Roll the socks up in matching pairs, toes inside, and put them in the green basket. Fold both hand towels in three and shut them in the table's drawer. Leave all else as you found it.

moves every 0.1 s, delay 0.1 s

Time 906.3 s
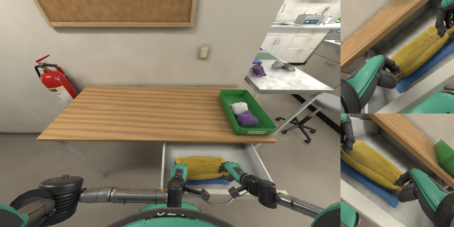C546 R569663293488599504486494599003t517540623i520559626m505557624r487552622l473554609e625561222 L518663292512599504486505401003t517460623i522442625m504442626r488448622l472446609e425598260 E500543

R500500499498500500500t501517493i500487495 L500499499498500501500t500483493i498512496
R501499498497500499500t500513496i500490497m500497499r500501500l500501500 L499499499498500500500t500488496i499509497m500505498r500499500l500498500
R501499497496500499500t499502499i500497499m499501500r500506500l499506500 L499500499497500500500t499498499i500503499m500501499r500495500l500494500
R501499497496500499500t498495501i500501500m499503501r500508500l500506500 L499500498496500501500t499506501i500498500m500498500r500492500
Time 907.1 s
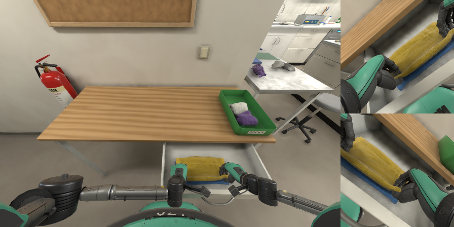C546 R569663291489599497486502599013t515533625i521561625m504561625r487561622l473562609e626559225 L518663291511599496486498401013t515467625i521439626m504439626r488439622l472438609e425598261 E500543

R500499497495500499500t500498500l500503500 L500499497495500501500t500502500
R501499497494500499500m500502500 L499499497494500501500m500498500
R501499497493500499500l500501500 L499499498494500501500
R501499497493501499500 L499499497493500501500
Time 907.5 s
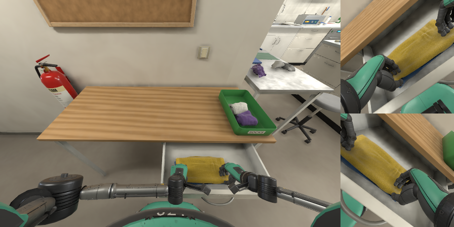C546 R569662289490599489486510599021t515529624i521565625m504564625r487565622l473567609e627558227 L518662289509599489486490401021t515472625i521436626m504435626r488435622l472433609e425597262 E500543

R501498496493501499500 L500498496493500501500
R500498496494500499500 L500498496493500501500
R500498497494500499500 L500498497494500501500
R500498497495500499500 L499498497495500501500
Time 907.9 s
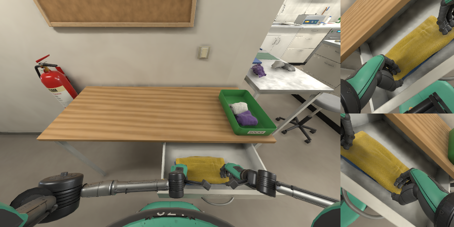C546 R570662287491597479487520597021t515529624i521565625m504565625r487565622l473567609e627557229 L518662287508597479486480403021t515472625i521435626m504435625r488435622l472433609e426597262 E500543

R500498498497500500500
L500500499499500500500
R500500500499500500500
hold
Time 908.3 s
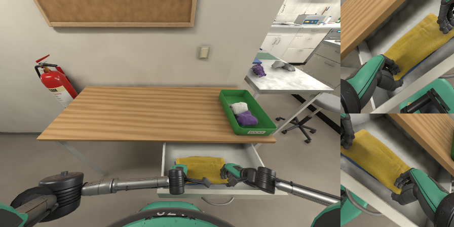C546 R570661286492596474487525596021t515529624i521565625m504565625r487565622l473567609e627556229 L517661286507596474487476404021t515472625i521435626m504435625r488435622l472433609e426597263 E500543

hold
R500490502504500500500 L500490502501501500500m500499500r500499500l500499500
R500479505507501500500t500501500 L499480504502501500500t500501500i500498500m500498500r500498500l500498500e496494507
R498474507511501500500 L499474506504500500500e495493508
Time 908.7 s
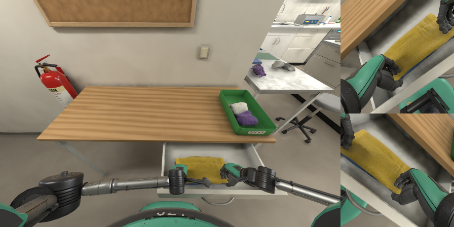C546 R570660286492597476487523596021t515529624i521565625m504565625r487565622l473567609e627555229 L517660286507596475486476404021t515472625i521435626m504435625r488435622l472433609e425597263 E500543

R496475510514501501500 L498472508505500499500t500502500r500498500e495494507
R493479511515501502500 L494474509505500499500t500503500i500498500m500498500r500498500l500498500e491494505
R491484513516501502500t500499500 L489477509504500500500t500502500
R489488514516501502500 L484480509504500500500t500503500i500497500m500497500r500497500l500496500
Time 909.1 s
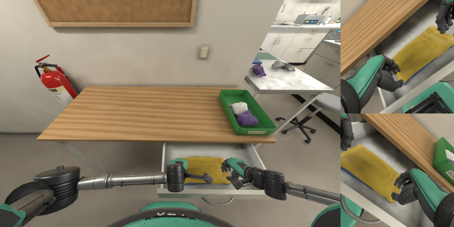C546 R568650291491599495489504599020t515530624i521565625m504565625r487565622l473567609e629547230 L516649290508598481486483403025t515473625i521433626m504433625r488432622l472431609e423594266 E500543

R488491513517501502500m500501500r500501500 L481484509504500499500t500501500i500498500r500498500l501498500
R489492510517501501500 L477488509504500499500t500504500i500496500m500496500r500496500l501496500
R489493506517501501500i500501500l500501500 L475491508504500500500t501502500i500499500m500499500r500499500l500499500
R490494502516501502500 L473495507503500500500t501505500i500496500m500496500r500496500l500496500
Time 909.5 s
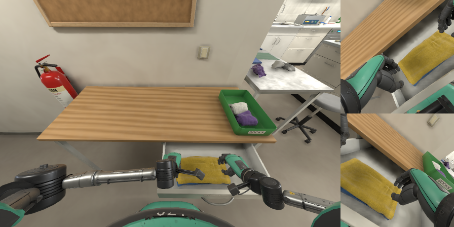C546 R564645298488597520491479597022t515529624i521565625m504565625r487566622l473567609e628551228 L508641294509599487486489402031t514476625i521430626m504430625r488429622l473427609e414590265 E500543

R491495499514501502500t500499500 L470499507503500499500t500502500i500499500m500499500r500499500l500499500e472484492
R492496497513501501500 L466501507t500505500i500495500m500495500r500495500l500495500
R492497496513501500500r500501500 L461501507502500500500t500501500i500498500m500499500r500498500l500498500
R493497495513500500500e494514491 L458501506503500500500t500506500i500494500m500494500r500494500l500494500
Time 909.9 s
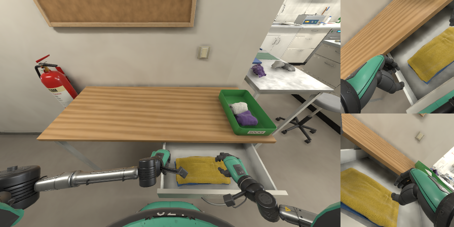C546 R560642299487590541494458591023t515528624i521566625m504565625r487566622l473568609e627557223 L495640297510599492486493401039t515480625i521427626m504426625r488426622l473424609e402584262 E500543

R493497495513500501500e494514492 L457501505503500499500t500502500i500499500m500499500r500499500l500499500
R494498495514501501500e493516490 L458502504502500499500t500506500i500494500m500494500r500494500l500494500
R495499494513501501500i500501500m500501500l500501500 L461503503502500500500t500501500i500499500m500499500r500499500l500499500
R497498492512501501500 L466503502502500500500t500506500i500494500m500494500r500494500l500494500
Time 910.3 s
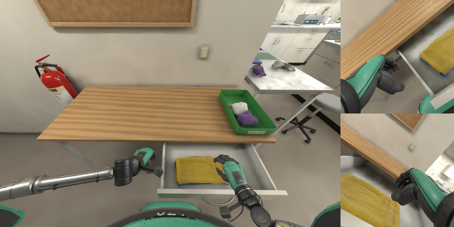C546 R557641297487580558495441581023t515528624i521566625m504565625r487567622l473568609e624564219 L477641300510599496485497401048t515484625i521422626m504422625r488421622l472419610e388572253 E500543

R498498489512500501500 L470505500502499500500t500502500i500499500m500498500r500499500l500499500
R498498483511500501500 L473507500502499500500t500507500i500494500m500493500r500494500l500494499
R498499477511500501500t500499500 L476510500502500500500t500502500i500498500m500498500r500498500l500499499
R499500473510500500500 L480512500t500507500i500493500m500494500r500493500l501497500
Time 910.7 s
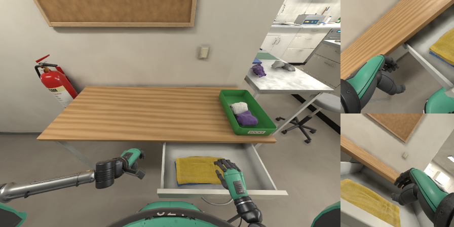C546 R556639293486569571497428569024t515528624i521567625m504566625r487567622l473569609e621568215 L463643300510599499486501401057t515489625i521417626m504417625r488417622l472414610e381564246 E500543

R499499473509500500500 L483512499501500500500t500503500i500497500m500497500r500497500l500497500
R499499477506500501500 L487510500t500505500i500495500m500495500r500495500l501497500
R500500484504500501500 L492507500501500500500l500497499
R500500492503500500500 L497504500
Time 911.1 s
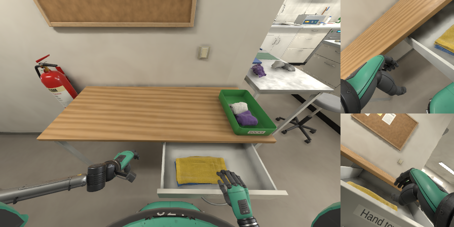C546 R555638282486559580497419559025t515527624i521567625m504566625r487567622l473569609e619570211 L456648300510599501485502401068t515495625i521412626m504411626r488411622l473410609e379561242 E500543

hold
R500500500 L500500500
hold
R500500498
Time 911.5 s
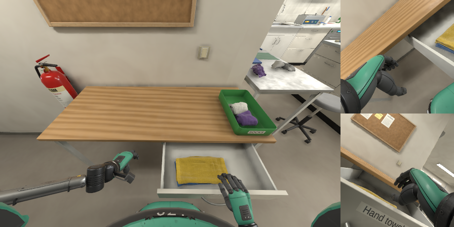C546 R555638280486556581497418557025t515527624i521567625m504566625r487567622l473569609e619571210 L455649300510599501485503401072t515497625i521410626m504409625r488409622l472407608e379561242 E500543

R500500490
R500500480500499500500
R500501471501499500500
R500503466
